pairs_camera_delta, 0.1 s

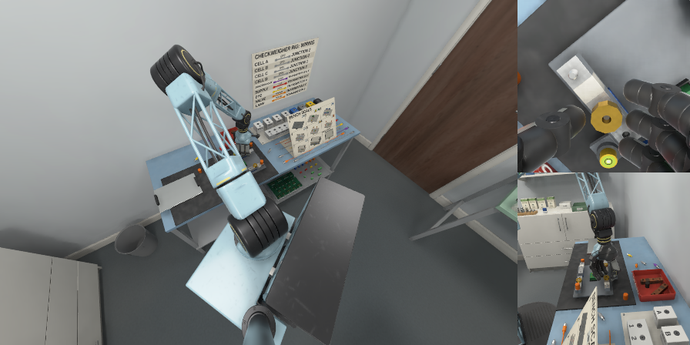R -93 -155 1184, 1 57 82, -16 81 -56, 37, tips 0 -29 175, 30 26 177, 0 31 178, -30 26 178. Base. Camera 967, 0 -57 -82

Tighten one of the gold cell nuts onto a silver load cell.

position x=+1 y=-2 z=-3 rotation rx=+0.0 ry=-0.9 rz=-1.2 grip=-1 thumb thumb_x=+0 thumb_y=+0 thumb_z=+0 index index_x=+0 index_y=+2 index_z=+1 middle middle_x=+0 middle_y=-2 middle_z=+0 ring ring_x=+0 ring_y=+1 ring_z=+0 | base forward=+0 left=+0 turn_left=+0.0
